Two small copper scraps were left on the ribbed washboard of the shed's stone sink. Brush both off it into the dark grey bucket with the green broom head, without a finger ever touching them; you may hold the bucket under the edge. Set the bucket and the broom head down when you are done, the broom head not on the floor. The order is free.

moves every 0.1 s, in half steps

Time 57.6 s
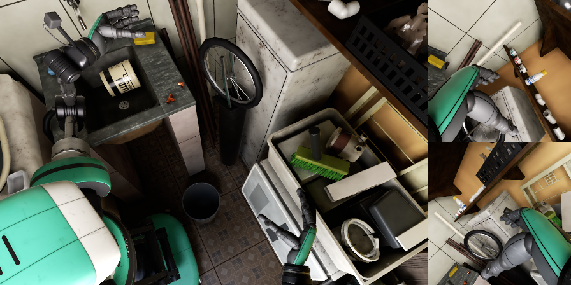C564 R541658282452511587585482549096t515488623i521606624m504606625r487607622l472604602e490717197 L448611395595508531532494405096t515512623i521394624m504394625r487393622l472396602e372679374

Lr500501500
R493502499498498499500 L504502501499502502500t500494501i500506501m500506500r500506500l500504502
R483508499498496496500 L510508503499506502500t500489501i500511501m500512500r500512500l500509504
R464520497495492493500 L523518506496514505500t500488501i500512501m500512500r500512500
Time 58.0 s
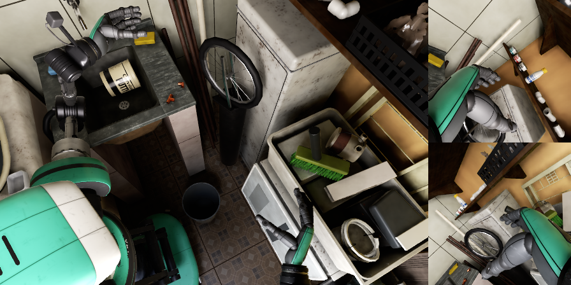C564 R538659282451512586584481551096t515488623i521606624m504606625r487607622l472604602e490718196 L449612395595509529529493405085t515503624i521404626m504403625r487402622l472402605e372679374

R445530494493486489500 L538528510495522509500t500487500i500512500m500512500r500512500
R428536493491482485500 L552540512496528512500t500488500i500511500m500512500r500512500l501505503
R421540493491480482500 L561548513494534513500t500488500i500510500m500512500r500512500l501510503
R418544493491480482500 L567554513494536513500t500498500i500499500m500501500r500505500l500510502
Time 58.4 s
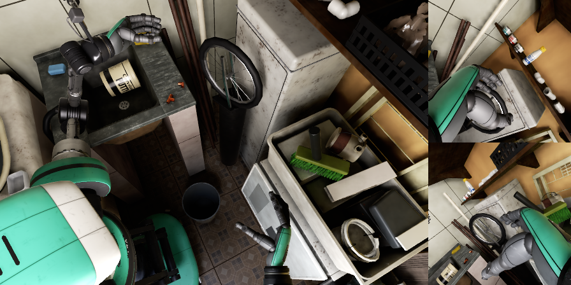C564 R524667280443523579575476561096t515488623i521606624m504606625r487607622l472604602e485722192 L460620397598518508509491401057t515489624i521417626m504417625r488417622l473412609e372683373

R418544493491478482500e469522485 L568558511496538515500t500486499i500506500m500503500r500504500l500509501
R420542494491478482500 L567562506499538514500t500499500i500503500m500503500l500502500
R423538494491480482500 L568564501500538513500t500497500m500505500r500504500l500504500
R437532495493482487500 L569568497500538513500t500497500i500503500m500501500
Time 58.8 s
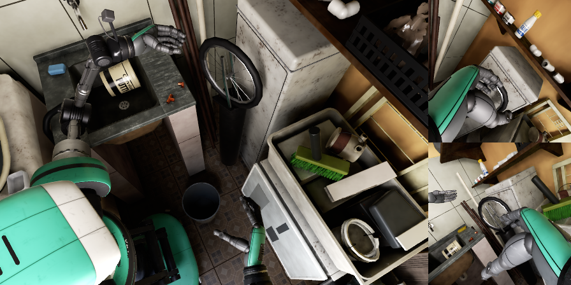C564 R507676279436535569563472573096t515488623i521606624m504606625r487607622l472604602e479726188 L474633396594527482484490402050t515485624i521420626m504420625r488421622l472418609e373685373

R457522496496486492500 L569574494503538513500t501478496i500511498m500504499
R476512498499492494500 L568578489504538511500t500501500i500502500m500502500e497496500
R490506500 L568584483504538508500t500507501
L566588476503538505500
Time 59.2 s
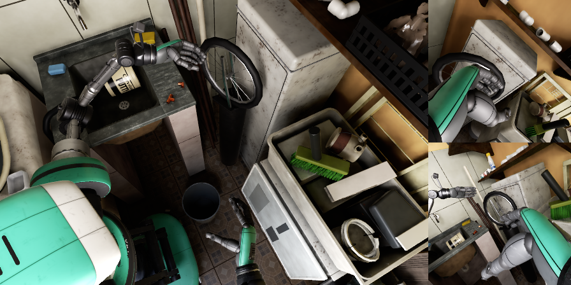C564 R503678278434537565558470576096t515488623i521606624m504606625r487607622l472604602e476727187 L488650393584534458459489409044t515482624i521423626m504422625r488422622l472420609e373685373

L562592468506538502500i500499500
L558594460507536501500
L555594454506534499500
L552594449506532502500e511490506
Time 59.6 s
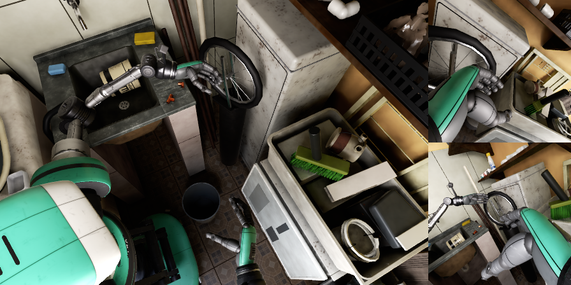C564 R503678278434537565558470576096t515488623i521606624m504606625r487607622l472604602e476727187 L499669384571536439437492422047t515484625i521423626m504422625r488422622l472420609e374685373

L547594445507530503500e514484509
L544594443509526505500e522492508
L542594442511524506500
L542592439512524504500
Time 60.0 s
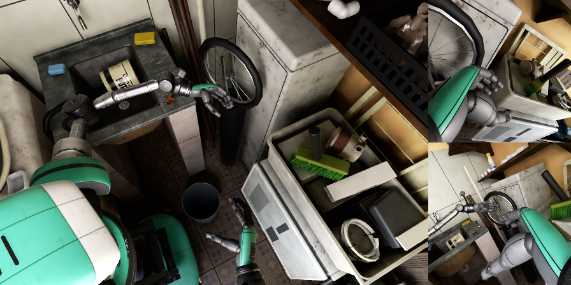C564 R503678278434537565558470576096t515488623i521606624m504606625r487607622l472604602e476727187 L508688372557543430424494435047t515484625i521423626m504422625r488422622l472420609e379685374

L540594435513524506500
L538592433512524507500
L538590433514522509500
L537590432515520507500
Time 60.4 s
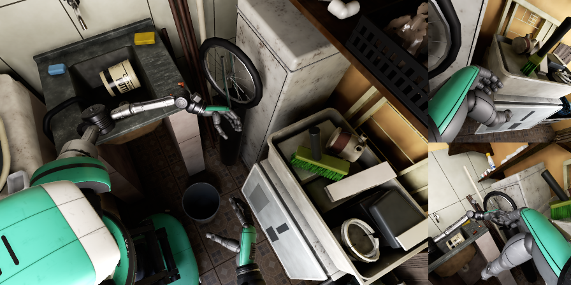C564 R503678279434537565558470576096t515488623i521606624m504606625r487607622l472604602e476727187 L515707358543552426415496448047t515484625i521423626m504422625r488422622l472420609e389696372

L535590431518520507500
L534588430518518507500
L534588430518518507500
L532588428518518507500
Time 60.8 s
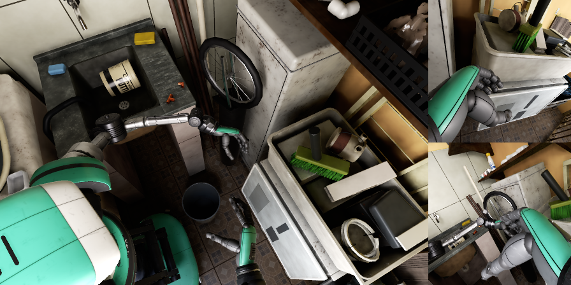C564 R503678278434537565558470576096t515488623i521606624m504606625r487607622l472604602e476727187 L522725344531562428409498459047t515484625i521423626m504422625r488422622l472420609e399705368

L532588428518518507500
L531588427518516507500
L529588429519516505500
L527588429520516504500
